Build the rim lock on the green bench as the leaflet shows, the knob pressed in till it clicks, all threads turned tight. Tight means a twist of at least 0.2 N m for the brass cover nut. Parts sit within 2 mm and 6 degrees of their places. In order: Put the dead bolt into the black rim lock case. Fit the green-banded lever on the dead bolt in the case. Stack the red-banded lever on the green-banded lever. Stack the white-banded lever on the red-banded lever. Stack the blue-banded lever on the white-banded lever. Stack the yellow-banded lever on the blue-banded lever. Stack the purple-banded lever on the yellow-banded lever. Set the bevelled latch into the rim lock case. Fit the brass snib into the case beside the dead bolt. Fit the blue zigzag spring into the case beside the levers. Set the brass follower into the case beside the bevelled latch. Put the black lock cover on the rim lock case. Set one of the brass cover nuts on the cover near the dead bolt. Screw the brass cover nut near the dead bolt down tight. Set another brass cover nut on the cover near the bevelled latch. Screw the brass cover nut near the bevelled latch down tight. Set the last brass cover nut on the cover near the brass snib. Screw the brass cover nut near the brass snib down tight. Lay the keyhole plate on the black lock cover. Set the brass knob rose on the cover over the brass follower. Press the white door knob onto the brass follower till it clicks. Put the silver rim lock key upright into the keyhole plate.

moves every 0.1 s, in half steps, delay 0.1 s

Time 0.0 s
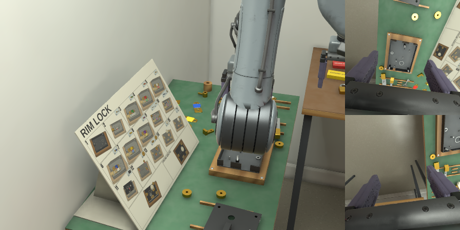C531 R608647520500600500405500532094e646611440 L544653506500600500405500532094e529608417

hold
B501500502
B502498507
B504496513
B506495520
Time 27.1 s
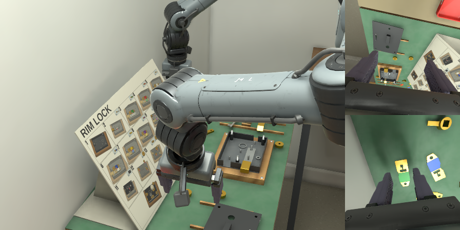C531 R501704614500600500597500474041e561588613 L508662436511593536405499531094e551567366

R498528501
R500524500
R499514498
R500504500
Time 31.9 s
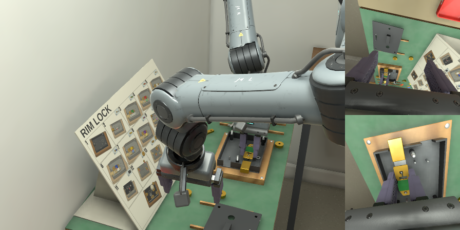C531 R552701522500600500405500532026e543586580 L508662436511593536405499531094e551567366

R500510500
R500510500
R500510500e506516506
Re507516508
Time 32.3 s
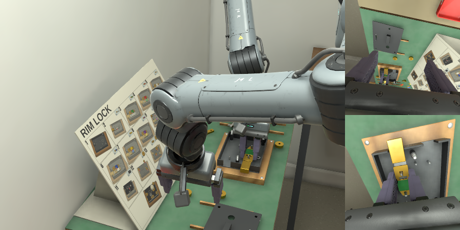C531 R552703522500600500405500532026e544587580 L508662436511593536405499531094e551567366

R500504500
hold
hold
R500500500500500500510
R500500500500500500505
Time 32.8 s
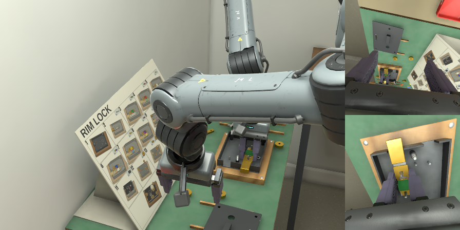C531 R552704522500600500405500532026e545589581 L508662436511593536405499531094e551567366

hold
hold
hold
hold
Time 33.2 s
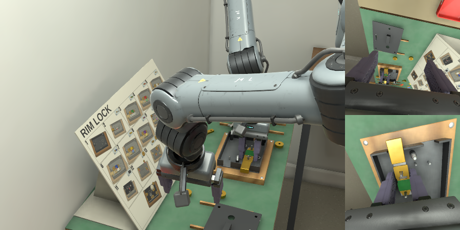C531 R552704522500600500405500532031e544589581 L508662436511593536405499531094e551567366

R500496500
R500476500
R499454503500504500500
R496444520500524500500
R492448540500550500514
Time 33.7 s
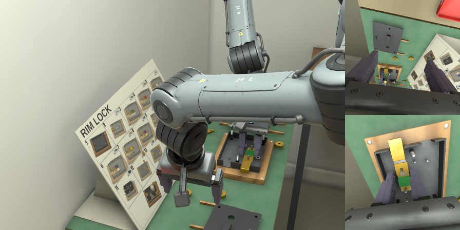C531 R552699522500600500406500533031e544586582 L508662436511593536405499531094e551567366

R489470563500576500500
R487492576499596498500
R487500582499604498500
R486502585502604499500e547502579
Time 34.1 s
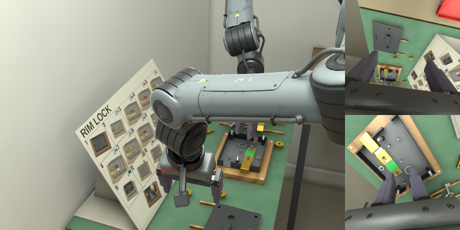C531 R549691535500600499437500578031e549583598 L508662436511592536405499531094e551567366

R485502583500604500500e551502572
R485500583500604500500e554500568
R488500584500604500500
R485500583500604500500
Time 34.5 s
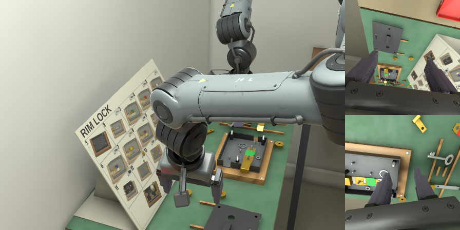C531 R546691554500600500513500599045e561584615 L508662436511592536405499531094e551567366

R485502583502606499500
R487500580502606499500
R485500581500604500500e553498539
R485500583500604500500e549494534
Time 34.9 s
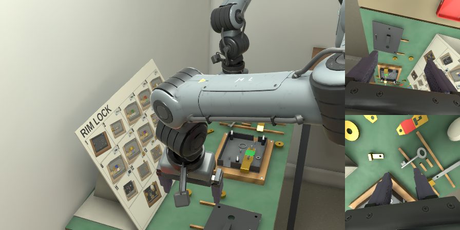C531 R543691572500600500581500559045e574585627 L508662436511593536405499531094e551567366

R485500583500604500500e548496530
R487504580500600500500e544502523
R489518569500588500500e532508515
R490532554500570500500
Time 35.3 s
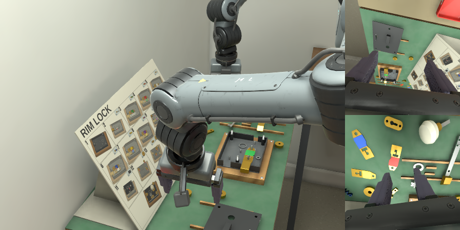C531 R540692590500600500599500483045e585584634 L508662436511593536405499531094e551567366

R495538529500540500500
R499534509
R499520498
hold
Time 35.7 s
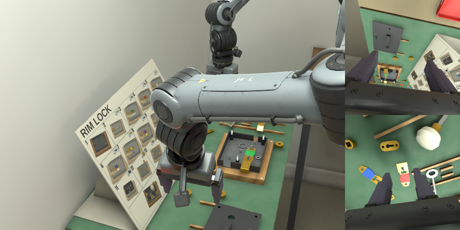C531 R539699598500600499587499451045e587588634 L508662436511593536405499531094e551567366

hold
hold
R499516503500500500496
R501532502
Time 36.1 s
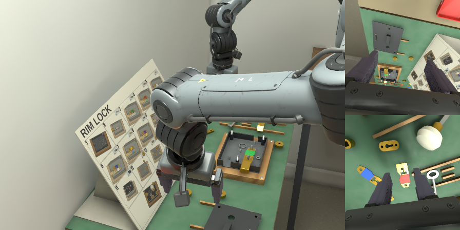C531 R539700598500600500587500451045e587588634 L508662436511593536405499531094e551567366

R502538499
R500534500
R498528501
R500524500
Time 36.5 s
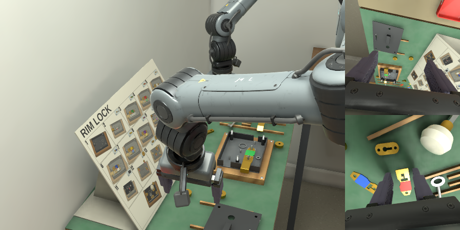C531 R539708598500600499587499451041e586592632 L508662436511593536405499531094e551567366

hold
hold
R500500500502500499460
hold
